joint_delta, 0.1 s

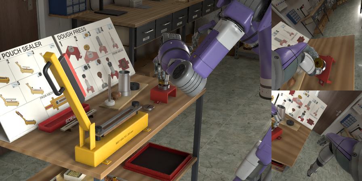R joints 17 16 -3 142 12 -103 15, 372 -196 174, 0 0 -100, 100 0 0, 96, tips 15 -12 123, 21 106 124, 4 106 125, -13 107 122. L joints 39 35 -43 115 35 -68 11, 423 69 83, -1 0 -100, -77 64 0, 38, tips 14 -21 124, 23 -73 125, 5 -74 125, -10 -43 56. Torso joints 497. Base. Camera -506 1616 737, 53 -77 -36, -82 -57 1

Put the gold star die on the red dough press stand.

L493505504498506516496485t503465488i498519495m500517494r500500501 B500500500
